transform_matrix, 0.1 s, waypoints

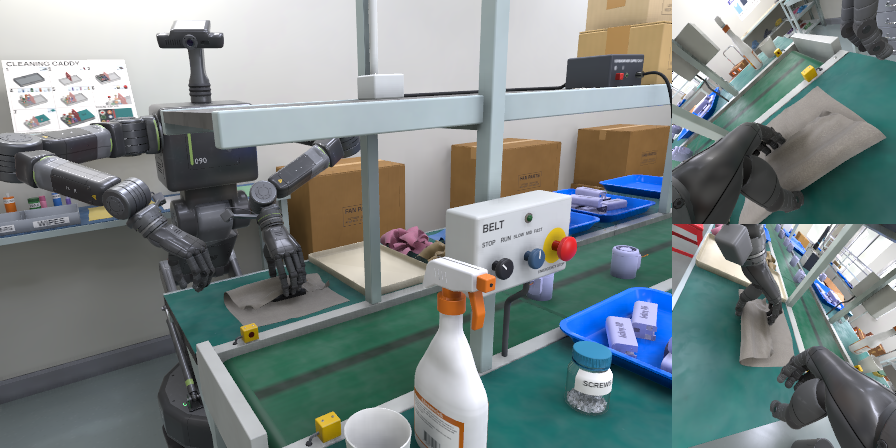R 515 -201 83, 0 1 -100, 57 82 0, 26, tips 15 26 125, 21 67 125, 4 67 125, -13 68 121, -28 69 109. L 507 4 25, 3 0 -100, -100 3 -3, 75, tips 15 -7 125, 21 -97 126, 4 -97 125, -12 -93 121, -27 -95 107. Base. Camera 1483 -398 461, -83 48 -27, 51 86 -5
right matrix: -0.824 0.566 -0.002 0.515 0.566 0.824 0.005 -0.201 0.005 0.003 -1.000 0.083; gripper: 0.026; thumb: 0.015 0.026 0.125; index: 0.021 0.067 0.125; middle: 0.004 0.067 0.125; ring: -0.013 0.068 0.121; little: -0.028 0.069 0.109
left matrix: -0.033 -0.999 0.025 0.507 -0.999 0.033 0.003 0.004 -0.004 -0.025 -1.000 0.025; gripper: 0.075; thumb: 0.015 -0.007 0.125; index: 0.021 -0.097 0.126; middle: 0.004 -0.097 0.125; ring: -0.012 -0.093 0.121; little: -0.027 -0.095 0.107
base: 0.000 0.000 0.000

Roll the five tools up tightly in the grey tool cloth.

right index: 0.021 0.068 0.126
left matrix: -0.039 -0.999 0.023 0.507 -0.999 0.039 0.003 0.004 -0.004 -0.022 -1.000 0.025; gripper: 0.070; thumb: 0.015 -0.008 0.125; index: 0.021 -0.095 0.126; middle: 0.004 -0.094 0.125; little: -0.027 -0.095 0.108
base: 0.000 0.000 -0.001
